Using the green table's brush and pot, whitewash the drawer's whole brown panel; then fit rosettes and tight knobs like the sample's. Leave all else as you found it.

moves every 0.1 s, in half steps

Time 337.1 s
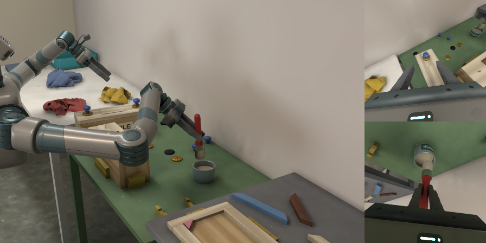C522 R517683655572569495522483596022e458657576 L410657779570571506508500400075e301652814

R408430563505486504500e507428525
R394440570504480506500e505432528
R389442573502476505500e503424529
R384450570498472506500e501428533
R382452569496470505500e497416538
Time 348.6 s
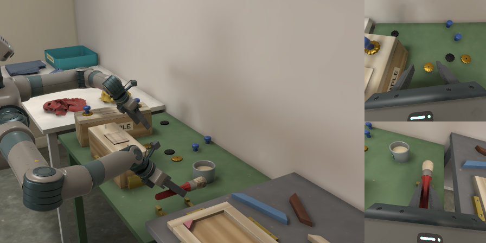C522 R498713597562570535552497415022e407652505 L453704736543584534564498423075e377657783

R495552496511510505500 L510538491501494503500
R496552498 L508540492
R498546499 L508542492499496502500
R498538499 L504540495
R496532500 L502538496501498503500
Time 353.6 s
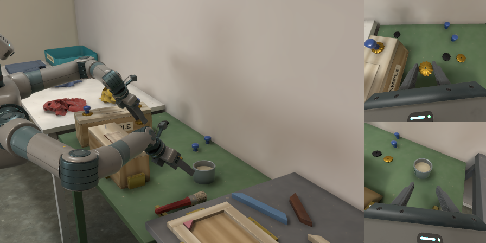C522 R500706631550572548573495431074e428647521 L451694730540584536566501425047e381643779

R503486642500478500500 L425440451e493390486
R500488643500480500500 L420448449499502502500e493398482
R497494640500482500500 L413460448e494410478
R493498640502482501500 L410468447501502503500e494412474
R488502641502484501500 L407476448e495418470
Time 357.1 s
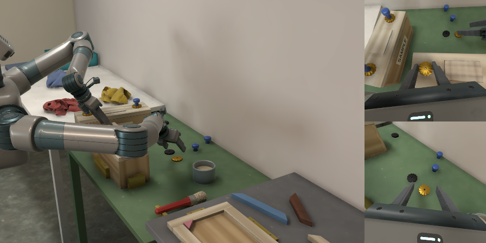C522 R491716698529572563591500459074e458650573 L415693712541585534564500424047e380613770

L498516499
L498512499
hold
hold
hold
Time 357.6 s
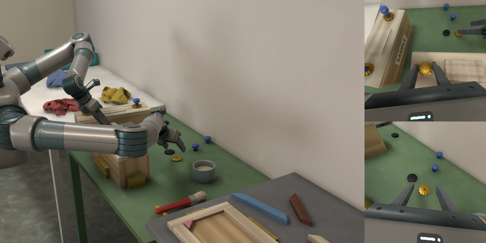C522 R491716698529572563591500459074e458650573 L415694712541584535564500423047e381614770

R501510507
R505524513
R509540519e506520531
R510548522
R508548516
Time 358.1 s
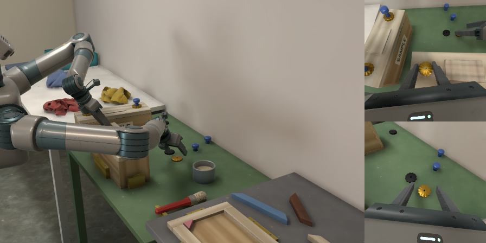C522 R492723701529572563591500459074e459652577 L415694712541584535564500424047e381614770

R503540512500500500500
R500528506
R499518502
hold
R498504499
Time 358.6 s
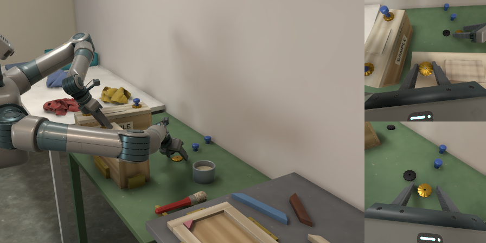C522 R493729702529572563591500459074e459657579 L415694712541584535564500424047e381614770

hold
hold
hold
R497498501500500500460 L496502500500500500518
R497498501500500500460
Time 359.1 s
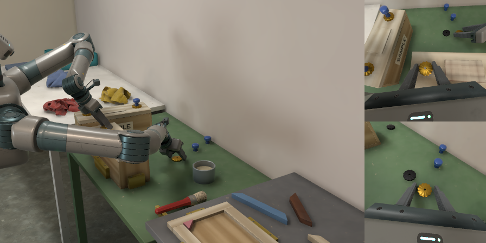C522 R493729702529572563591500459048e459657579 L415694712541584535564500424047e381614770

R497498501500500500460
R497498501500500500490
R497498501500500500490 L497502501
R497498501500500500490
R498496499 L500500500
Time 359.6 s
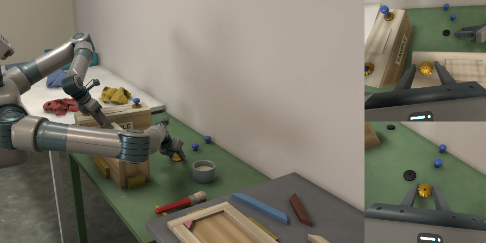C522 R493729702529572563591500459048e459657579 L415694712541584535564500423065e381614770

R498488499 L500490500
R498476499 L502478501
R497454501 L509458504
R494434498e502460496 L525448508501502498500
R490416492502500501500e498450488 L554458516504504495500
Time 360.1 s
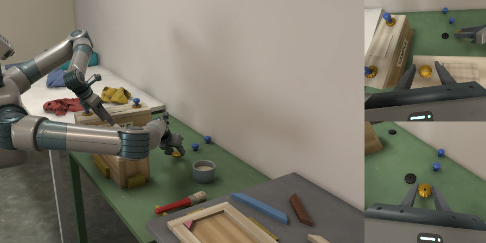C522 R493721702529572563591500459048e459653578 L418688713541584535564500423065e379611770

R485408485502498501500e495448476 L582478526505504493500
R473404476504496502500e491446466 L608498532505506493500
R466408468 L617512536505506493500
R455414457502494501500 L621522538506508492500
R447420450501492503500 L623526537506508492500
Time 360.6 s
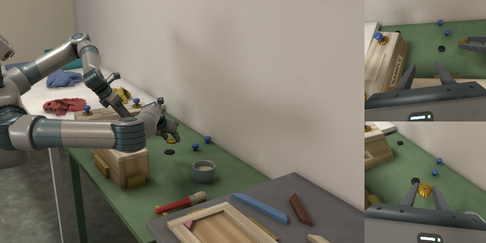C522 R487702696527571565592501461048e457642570 L441689720546581536561501421065e379615772

R442426443500490500500 L624528535506508492500
R439434438500490500500 L624530535506508492500e524536489
R437442434500490500500 L624530535506510492500
R433448433500490500500 L623530537506510492500
R430456429498488499500e462484425 L622532536506510492500
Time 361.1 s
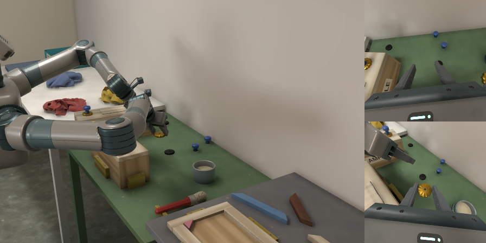C522 R474690682522571567594501467048e450637554 L468696727552578536556501417065e384622770

R428460428498488499500e458486424 L622532534506510492500
R429466427498488499500e456492425 L622532534506510492500
R428472424498488499500e452500423 L623534532504510491500
R428478424498488499500e448504422 L623534532505510489500
R427484421498488499500 L621536532505510489500
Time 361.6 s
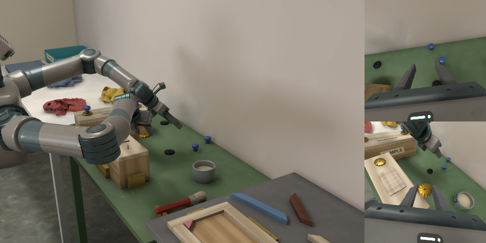C522 R459683665517571568597500475048e440635537 L495703735558574535550502414065e391632764

R428490420498488499500 L620536533505510489500
R428496420498488499500 L621538532505512489500
R430502423498488499500 L618538530503512488500
R435508427499490502500 L608538528503512488500
R449512441499492502500 L584532522502510490500
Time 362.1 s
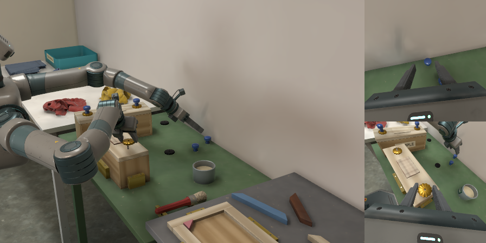C522 R445684649512572569599500483048e426640520 L520711741565569532544501410065e398645753

R463510458499494502500 L559524514502508490500
R479506478 L532514507
hold
hold
hold
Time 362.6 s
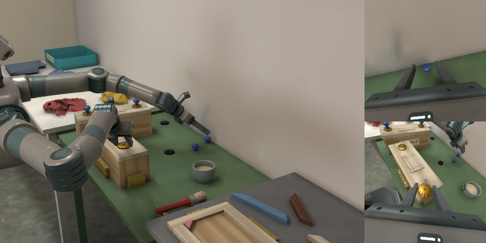C522 R442685645510572569599500485048e420643515 L526714743568566531541500409065e401651749

hold
hold
R500500515
R502502531
R507504555
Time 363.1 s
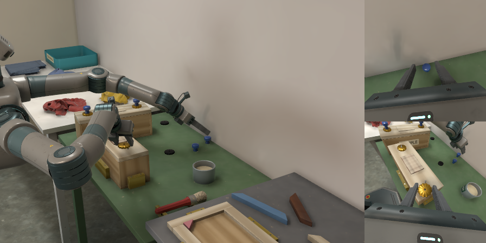C522 R443685647510572569599500485048e422642517 L526714743568566531541500409065e401651749

R510508569e563476561
R508512564e557478561
R505514550
R500516526
R498516510
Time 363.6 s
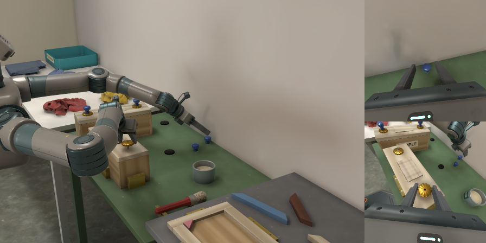C522 R444689658510572569599500485048e433639527 L526714743568566531541500409065e401651749

R497514501
R497510501
hold
hold
R497498501
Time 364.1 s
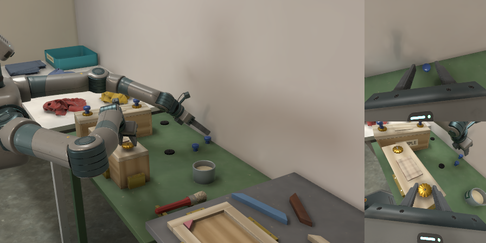C522 R444691658510572569599500485048e433640527 L526714743568566531541500409065e401651749

hold
hold
R497504501
R497510501
R498516499
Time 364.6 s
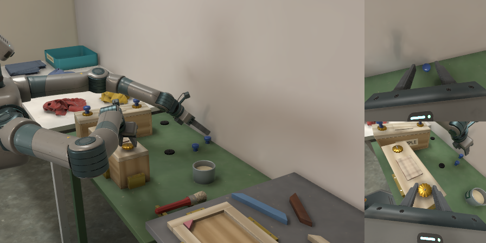C522 R444692658510572569599500485048e433640527 L526714743568566531541500409065e401651749

R498516499
hold
hold
R498500499
hold
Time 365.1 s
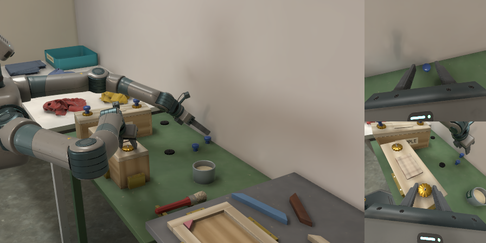C522 R444694658510572569599500485048e433641527 L526714743568566531541500409065e401651749

hold
L507506503
L515518506
L523532507
L524542510
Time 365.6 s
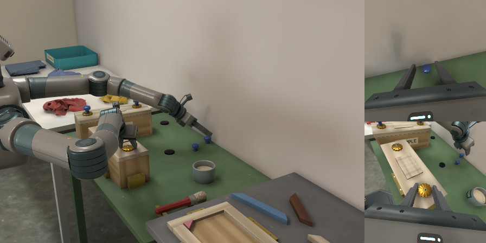C522 R444694658510572569599500485048e433641527 L529718744568567531541500409065e402654746

L517544507
L508542506
L501532503
L497524501
L497512501
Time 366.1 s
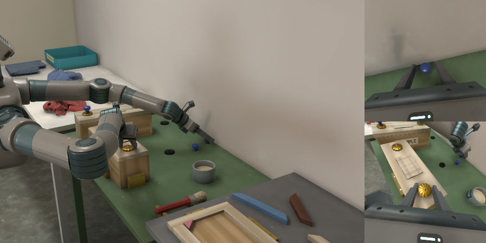C522 R444694658510572569599500485048e433641527 L531726745568566531541500409065e403661740

hold
hold
hold
hold
hold
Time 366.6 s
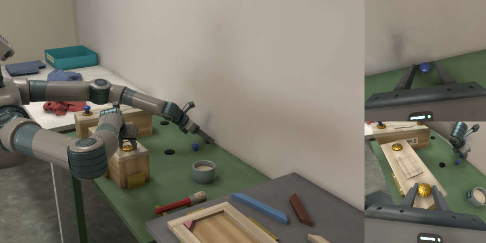C522 R444694658510572569599500485048e433641527 L531726745568566531541500409065e403661740

hold
L494496500
hold
hold
hold
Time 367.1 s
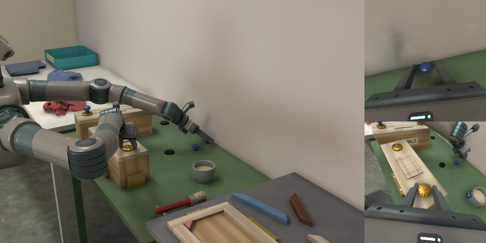C522 R444694658510572569599500485048e433641527 L531726744568566531541500409065e403661740

hold
R498500499500500500517 L497498501500500500460
L497498501500500500460
L496498498500500500460
L496498498500500500466
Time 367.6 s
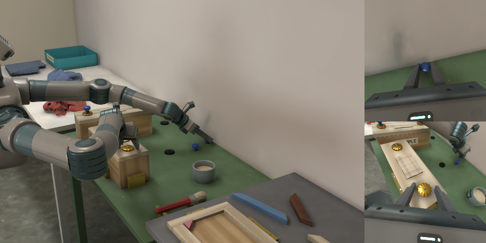C522 R444694658510572569599500485065e433642527 L531726744568566531541500409033e403661740

hold
hold
R497494503 L496492500
R497486503 L496480500e502486496
R497472503 L489460500500498500500
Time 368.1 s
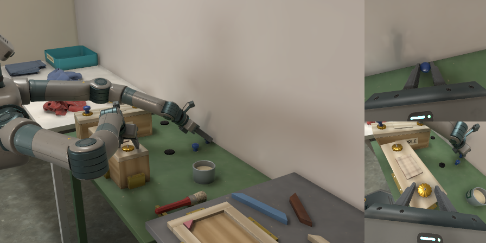C522 R444693658510572569599500485065e433641527 L531725744568566531541500409033e403661740

R499456502 L478438495500492500500
R510446508500502500500 L456424486499486502500
R527446518503504499500 L431420478500480504500
R546460530503506499500e522480529 L411424469500478506500
R562476543503508499500e532480542 L396430465500478506500
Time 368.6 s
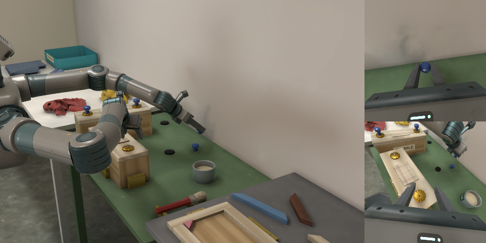C522 R450684661512571569599500483065e434638529 L519710740563568539551501414033e401647747

R570492551503508499500e539486551 L388434462500482504500
R574504557503508499500e542496555 L384440460502484505500
R574510557503508499500e541498556 L382442461502486505500
R573514559503506497500e541500563 L381446458502488505500
R571518558503506497500 L378450459500490504500e479442519
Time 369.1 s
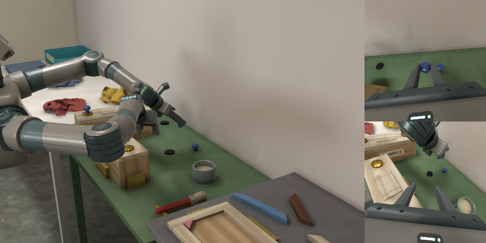C522 R466685673515570570598500478065e443635541 L495698731557568545560503420033e396632755

R568522561503506497500 L379452458500492504500e479442515
R568524561503508499500 L376456459501492503500
R567526563503508499500 L377458457503494503500
R565528562503508499500 L374462458503494503500
R562530563503506497500 L376462459
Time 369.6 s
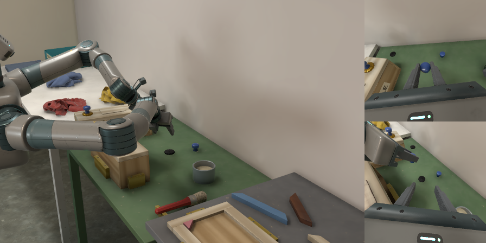C522 R481691687519569570596501473065e451637555 L470689722554568549563505422033e391620759

R562530563502506496500 L374468458501496503500
R562532563502506496500e529514575 L374470458502496501500
R560532564503508499500 L373474457500494500500e491448479
R558536563503508499500 L373476457500494500500e488424462
R558536563503508499500 L372478459500492500500e484406445
